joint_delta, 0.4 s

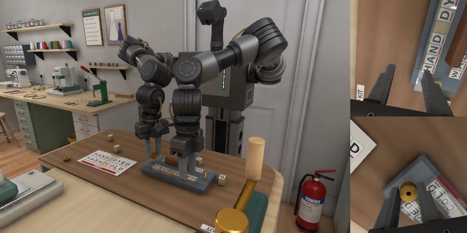R joints 107 -5 -117 74 -67 24 108, 566 -10 73, 0 0 -100, -88 47 0, 25. L joints 111 10 -128 74 -62 29 -114, 624 166 87, 0 1 -100, -100 -2 0, 40. Torso joints 721. Base. Camera 1103 445 433, -79 -53 -30, -55 84 -2

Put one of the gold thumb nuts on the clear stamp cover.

R495501499501502494501515 L500500500501500500500500 B500500500
